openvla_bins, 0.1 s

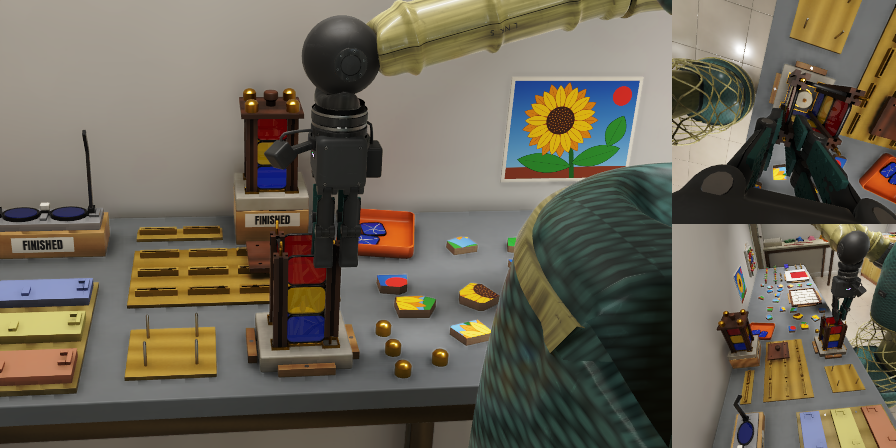R -2 28 1123, -3 92 39, -12 -39 91, 16. Base. Camera 1426, 3 -92 -40

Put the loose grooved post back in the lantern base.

128 130 128 128 128 128 18 128 128 128
